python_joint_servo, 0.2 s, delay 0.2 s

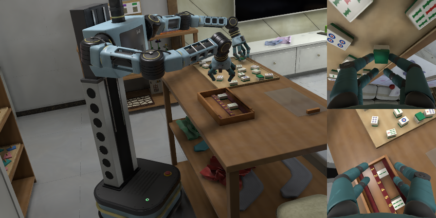R joints 79 4 -77 63 -79 75 -137, 494 127 126, -17 51 -84, 97 23 -6, 55, tips 19 -36 131, 19 35 131, -19 35 131, -19 -36 131. L joints 53 81 -63 48 115 -67 -152, 452 663 48, 39 -16 -91, 35 94 -1, 25, tips 19 20 131, 19 -21 131, -19 -14 129, -19 12 128. Torso joints 606. Base. Camera 963 -1230 648, -46 78 -42, 88 46 -11
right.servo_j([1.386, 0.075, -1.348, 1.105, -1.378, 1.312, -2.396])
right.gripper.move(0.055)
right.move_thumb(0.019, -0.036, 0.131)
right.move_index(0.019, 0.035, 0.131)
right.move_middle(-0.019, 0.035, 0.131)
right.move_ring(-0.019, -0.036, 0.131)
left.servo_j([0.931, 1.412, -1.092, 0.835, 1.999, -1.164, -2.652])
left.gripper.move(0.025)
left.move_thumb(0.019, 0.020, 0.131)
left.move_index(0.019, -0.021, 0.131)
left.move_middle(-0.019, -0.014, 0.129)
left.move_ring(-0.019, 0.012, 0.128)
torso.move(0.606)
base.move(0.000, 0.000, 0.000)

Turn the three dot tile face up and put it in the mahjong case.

right.servo_j([1.333, 0.229, -1.292, 1.221, -1.316, 1.179, -1.812])
right.move_index(0.019, 0.036, 0.131)
right.move_middle(-0.019, 0.036, 0.131)
left.servo_j([1.130, 1.420, -0.995, 0.920, 1.901, -1.486, -2.078])
left.gripper.move(0.010)
left.move_thumb(0.019, 0.015, 0.129)
left.move_index(0.019, -0.012, 0.129)
left.move_middle(-0.019, -0.013, 0.129)
left.move_ring(-0.019, 0.012, 0.129)
base.move(0.000, 0.000, -0.001)
